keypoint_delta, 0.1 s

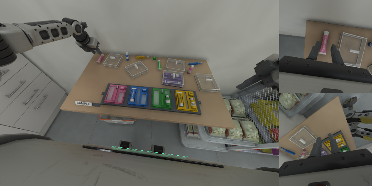R 397 292 209, -15 99 4, -42 -3 -91, 24. L -290 374 580, 9 89 44, 98 1 -21, 34. Base. Head 7 56. Camera 430, 0 83 55, 100 0 0

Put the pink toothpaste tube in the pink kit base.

R515501494504499509496501513 L500518501500498505500498503 B500500500
